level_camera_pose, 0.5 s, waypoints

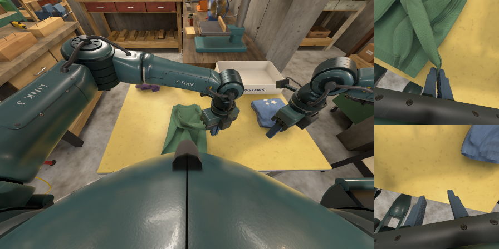R 302 366 235, 0 100 0, 88 0 48, 45. L 103 409 261, 0 100 -1, 93 1 36, 5. Base. Head 0 54. Camera 1324, 0 81 58, 100 0 0
R576591309500600500588500548045 L526602315500600499593501536005 B500500500 E500500

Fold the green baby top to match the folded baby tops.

L529606316501600499592500539004
